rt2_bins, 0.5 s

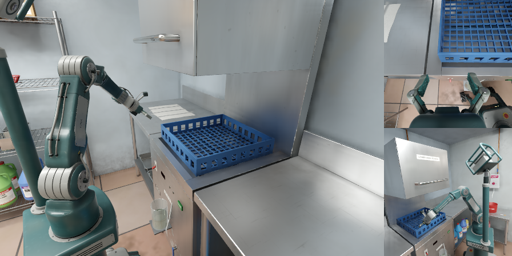R 500 361 166, 72 -11 -68, -15 -99 0, 70. Base. Camera 4 -653 541, 58 72 -38, 78 -63 1

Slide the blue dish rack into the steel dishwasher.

0 112 127 129 128 128 128 0 128 128 128
